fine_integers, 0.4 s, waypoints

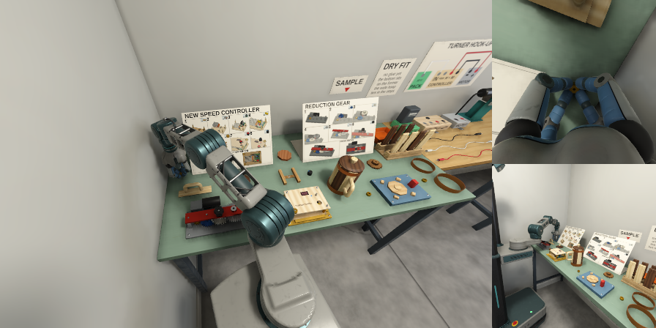R 698 216 18, 0 0 -100, 61 79 0, 14, tips 0 -16 157, 17 0 157, 0 17 157, -17 0 158. Base. Camera 15 134 698, 65 -26 -71, -37 -93 0
69792,21613,1787,10196,29703,-30,1444,0,-1629,15704,1686,0,15745,0,1715,15711,-1658,0,15758,0,0,0

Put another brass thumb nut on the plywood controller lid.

69670,21567,3169,10194,29709,-34,47,0,-934,15363,476,0,15133,0,528,15159,-350,0,15117,17,-2,-3
